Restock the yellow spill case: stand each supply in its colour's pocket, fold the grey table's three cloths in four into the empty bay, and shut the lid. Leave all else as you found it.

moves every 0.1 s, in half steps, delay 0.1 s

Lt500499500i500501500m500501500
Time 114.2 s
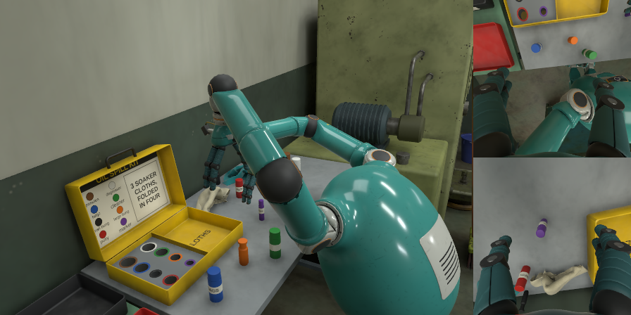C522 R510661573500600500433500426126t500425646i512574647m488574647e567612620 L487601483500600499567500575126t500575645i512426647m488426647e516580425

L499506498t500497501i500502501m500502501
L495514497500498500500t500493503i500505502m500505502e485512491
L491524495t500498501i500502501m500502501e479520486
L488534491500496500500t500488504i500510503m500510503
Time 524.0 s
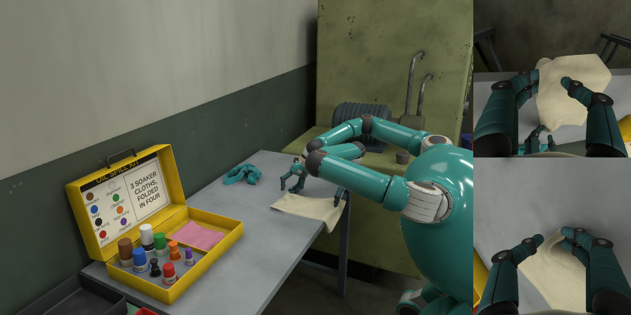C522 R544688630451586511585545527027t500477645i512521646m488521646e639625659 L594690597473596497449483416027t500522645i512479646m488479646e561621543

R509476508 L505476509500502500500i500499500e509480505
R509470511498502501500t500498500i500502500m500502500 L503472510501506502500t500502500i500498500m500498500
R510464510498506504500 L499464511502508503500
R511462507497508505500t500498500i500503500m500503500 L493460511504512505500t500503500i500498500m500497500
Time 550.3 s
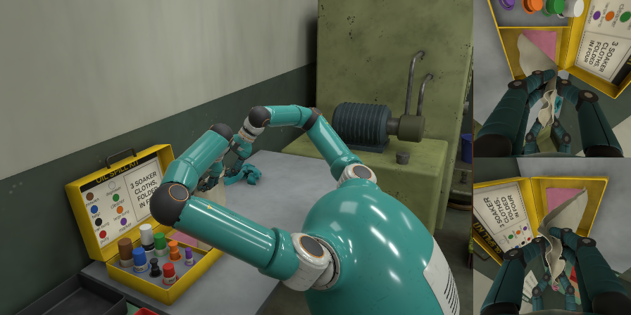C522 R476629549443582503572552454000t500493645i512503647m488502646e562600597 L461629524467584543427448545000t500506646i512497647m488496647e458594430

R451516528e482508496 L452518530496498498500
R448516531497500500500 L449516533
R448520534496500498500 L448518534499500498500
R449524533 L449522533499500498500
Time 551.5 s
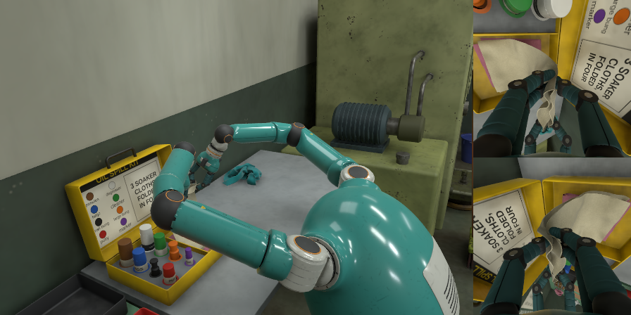C522 R448651567446584497575546453000t500493645i512503647m488502646e548615596 L432651542469587537425453547000t500506646i512497647m488496647e453607446

R477536516500500500500e486512496 L477536516497500500500
R477538516 L478536515
R477534513 L478534515
R479534512499500498500 L479534512500498500500
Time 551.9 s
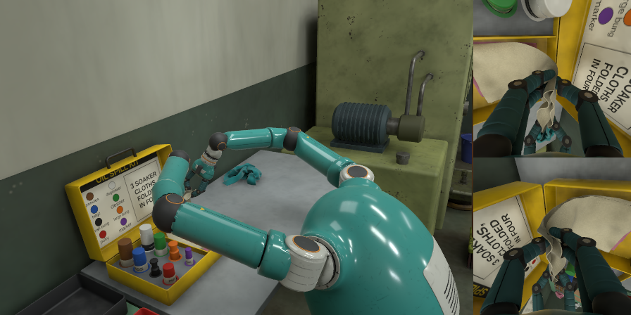C522 R443659570446584497575546453000t500493645i512503647m488502646e545619595 L427660545469588536425454548000t500506646i512497647m488496647e452612450

R485524510 L483524508
R489514506 L489516506
R495506504
hold
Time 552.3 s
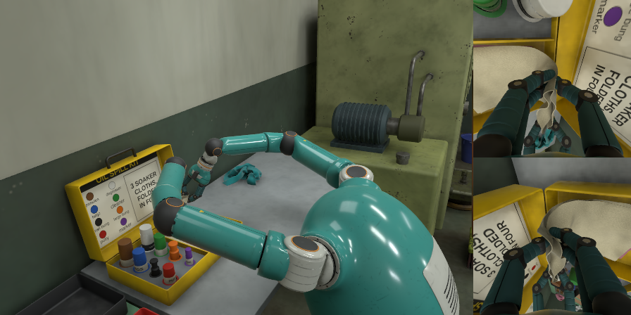C522 R439664572447585496576545453000t500493645i512503647m488502646e543621594 L424664547469588536424454547000t500506646i512497647m488496647e452614452

L500500500
hold
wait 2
R503500498 L503500498499500498500
R508500494 L508500494
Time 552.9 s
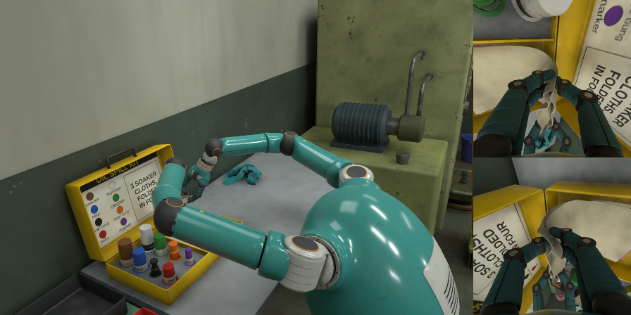C522 R440664572447585496576545453000t500493645i512503647m488502646e543621594 L425665547470588536424455547000t500506646i512497647m488496647e452614452

R515498490500500497500 L513498490499500498500
R520498487499500496500 L519498485499500498500
R523500484498500497500 L523500484498500497500
R525504483498500497500 L524502481498500497500
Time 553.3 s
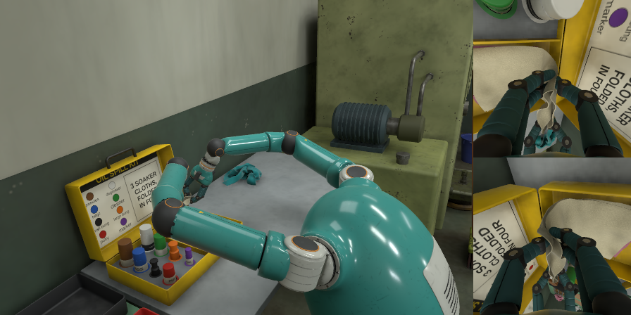C522 R444664569448585496576544453000t500493645i512503647m488502646e545620595 L428664544471589535424456548000t500506646i512497647m488496647e452613449

R526506485496500495500 L524506481496500495500
R526510482496500495500 L526512482496500495500
R528516480495500494500 L528518480496500495500e500492490
R528522480495500494500e513500507 L527522479495500494500e499496486
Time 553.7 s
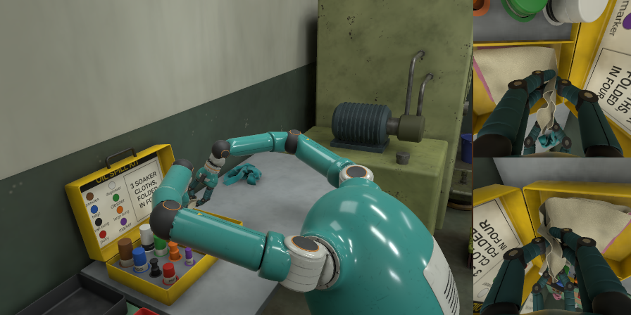C522 R450666565451587493578540451000t500493645i512503647m488502646e548621597 L434667540473591533423460549000t500506646i512497647m488496647e451612446

R526524482495500494500e513498507 L526522482493498495500
R524522481493498495500 L524524481493498495500
R523526484493498495500 L522524483495500494500
R522524485495500494500 L520524484495500494500
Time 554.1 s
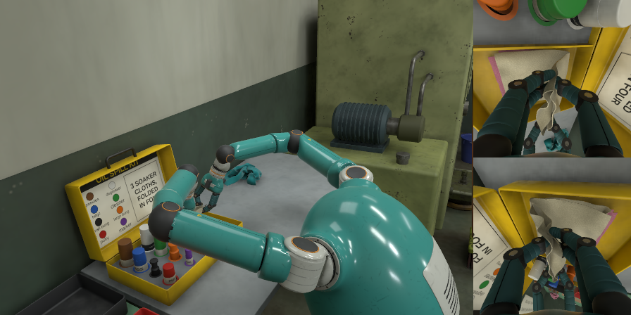C522 R455672561455588489580535450000t500493645i512503647m488502646e550622599 L440672536477593529421465550000t500506646i512497647m488496647e450613444

R517522486495500494500 L518524488493500495500
R516524488495500494500 L516526488493500495500
R515524490496500495500 L515524490495500494500
R514522492495500497500 L514524492496498495500
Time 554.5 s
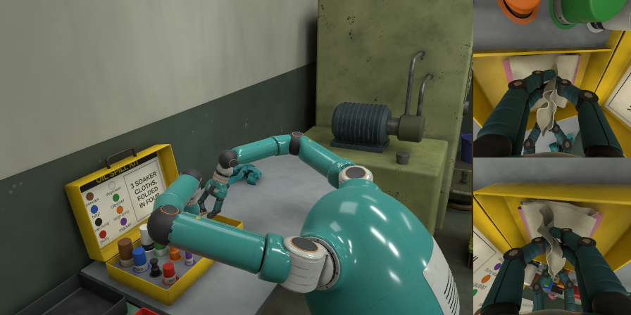C522 R459677558458590487581530449000t500493645i512503647m488502646e551624599 L443677533480595525419470551000t500506646i512497647m488496647e450615444

R512522493 L512522493498500497500
R512522493498500497500 L511522491498500497500
R509522493499500496500 L509522493498500497500
R509520493499500496500 L508520494498500497500
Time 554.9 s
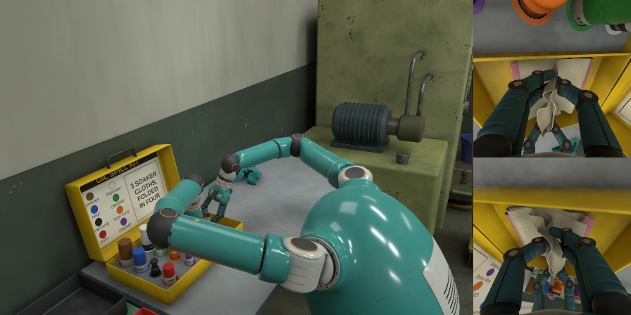C522 R462682556460590485581527449000t500493645i512503647m488502646e551626600 L446682531483596523418473551000t500506646i512497647m488496647e449617444

R508516497 L506516495
R504510499499500498500 L505510496
L502504499
hold
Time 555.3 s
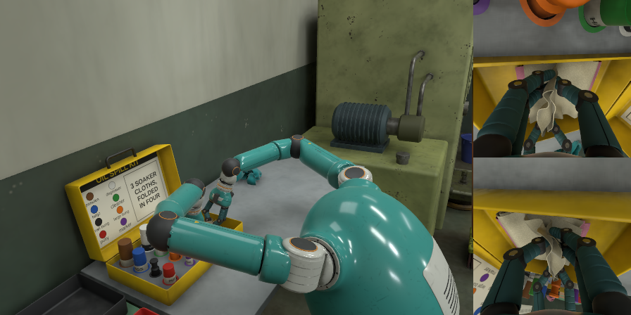C522 R463684556461591484582526449000t500493645i512503647m488502646e551627600 L447685531483596523418474551000t500506646i512497647m488496647e449618444

R500500500
hold
Ri500473484m500478486 Lm500527484
Rt500521487i500483490m500487492 Lt500477484i500516490m500517489
Rt500501496i500503497m500505498 Lt500499495i500496497m500498497
Rt500486500i500517499m500518500 Lt500515499i500483500m500484500
Rt500484501i500519500m500520501 Lt500517500i500480501m500481500
Rt500485502i500516501m500517502 Lt500516501i500483501m500483501
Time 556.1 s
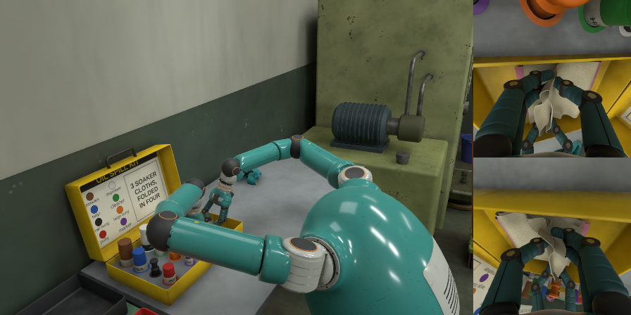C522 R463684556461591484582526449009t500486644i512512646m488512645e551627600 L447685531483596522418474551008t500513644i512488646m488488646e449618444

Rt500494501i500507501m500507501 Lt500506500i500493500m500493500
Lt500501500
Rm500499500 Lm500501500
Ri500499500
hold
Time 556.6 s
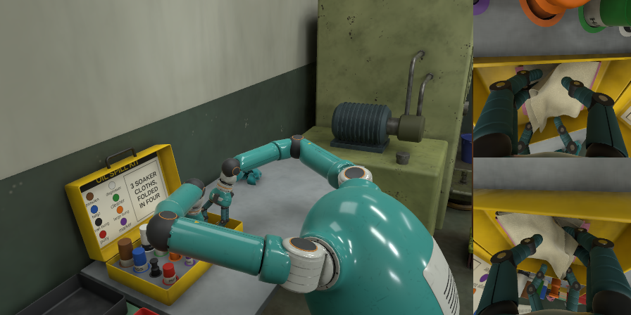C522 R463684556461591484582526449029t500476646i512522647m488522646e551627600 L447685531483596522418474551028t500523645i512477646m488478646e449618444

hold
R502498499 L502498499
R503494498 L503494498
R505490496 L506490498
R506486495 L508486497e502488499
R511482494e503494500 L509482493e503482495
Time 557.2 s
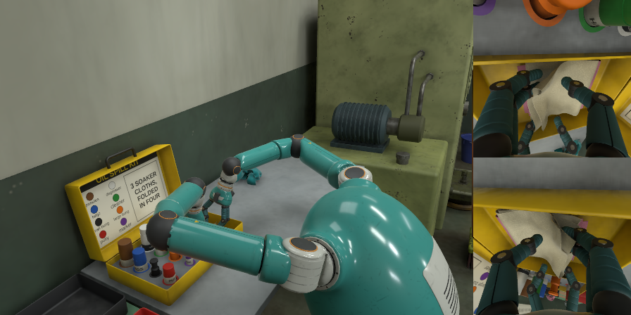C522 R464682555461591484582526449029t500476646i512522647m488522646e552626600 L448683530483596522418474551028t500523645i512477646m488478646e449617443

R514478492e510484503 L513478490
R518476491 L517476489
R518466491 L520466489
R524458489504500502500 L523456487501500502500
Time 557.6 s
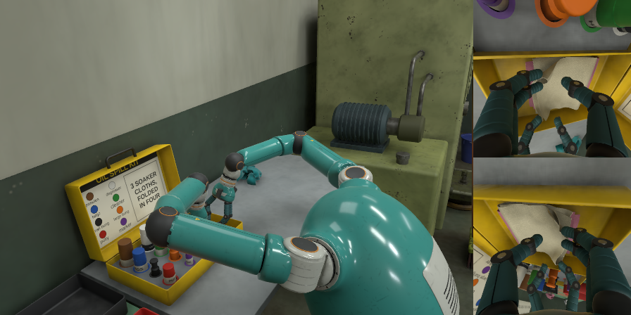C522 R467676553461591484582526449029t500476646i512522647m488522646e554622601 L452677528483596523418473551028t500523645i512477646m488478646e450613441

R530446489507500502500 L525448483504500505500
R531438491508500504500 L528440483505500506500
R533438494508502504500 L528438483502500506500
R533444500510502503500e524462499 L522444485502500506500e513464487
